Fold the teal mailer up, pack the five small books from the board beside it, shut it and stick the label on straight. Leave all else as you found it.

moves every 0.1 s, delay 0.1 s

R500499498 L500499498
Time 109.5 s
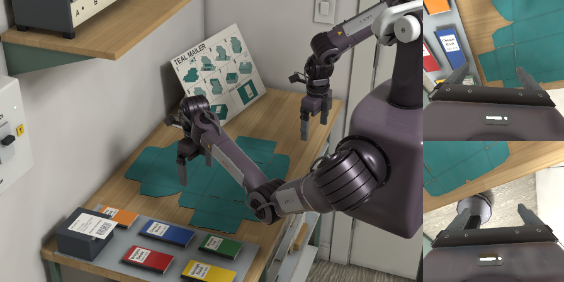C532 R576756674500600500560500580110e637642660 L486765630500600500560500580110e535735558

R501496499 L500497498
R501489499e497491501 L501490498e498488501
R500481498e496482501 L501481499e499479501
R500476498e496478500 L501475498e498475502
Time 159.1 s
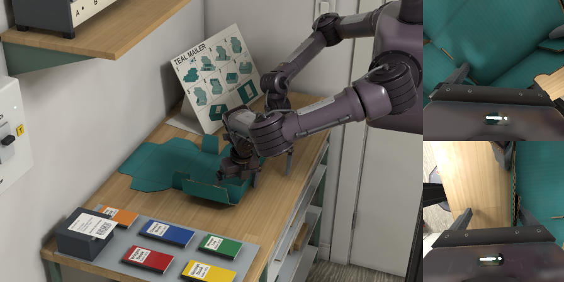C532 R545795680494598484407500538100e594700743 L516798656491598515592502539110e534700579

R486460517e499477509
R492458514501500500510e500477509
R484467515502500500500e494481502
R472480520504500500500
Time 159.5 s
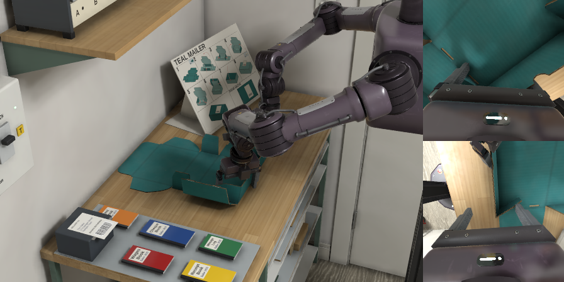C532 R539779687493599484407499538100e594691747 L516798656491598515592502539110e534700579

R463492523505500500500
R459499523505500500500
R458502523506500500500
R458502524506500500500
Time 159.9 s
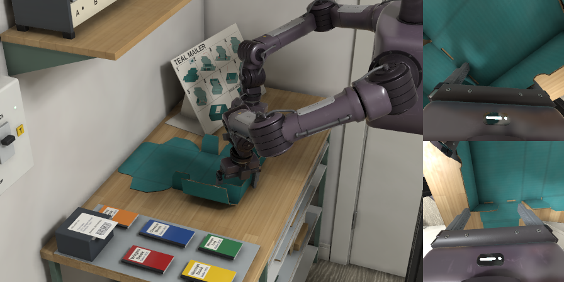C532 R523776697493599491407497537110e588687743 L516798656491598515592502539110e534700579

R458502524506501501500
R458503523506501501500
R463511521506500501500
R470520517505500501500
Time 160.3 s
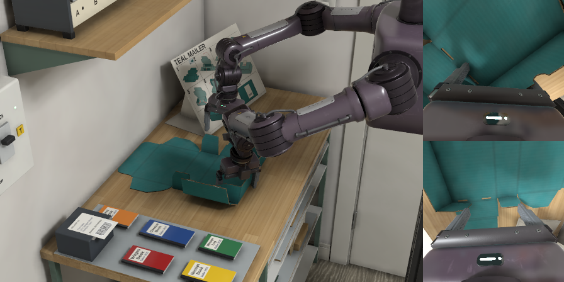C532 R505777707493600500408494538110e577685731 L516798656491598515592502539110e534700579

R484533510
R497540502
R507530498
R512512495
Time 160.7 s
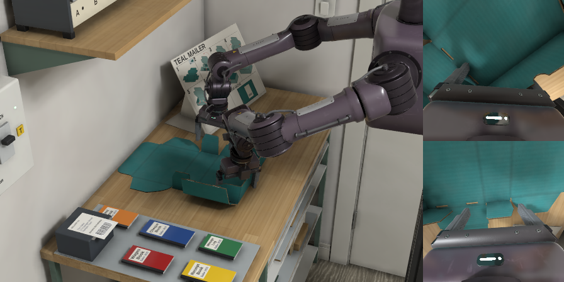C532 R499791710493600503408492537110e571692717 L516798656491598515592502539110e534700579

R514496495500500499500
R515488495499500496500
R516484494497500494500
R518482492497500493500e499488505
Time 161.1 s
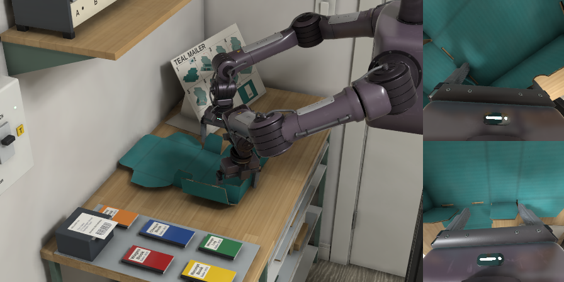C532 R504788708495600502408494538110e574692722 L516798656492598515592502538110e534700579

R521483491496500492500e497486503
R522486491496499491500e496487500
R517493493497499492500
hold
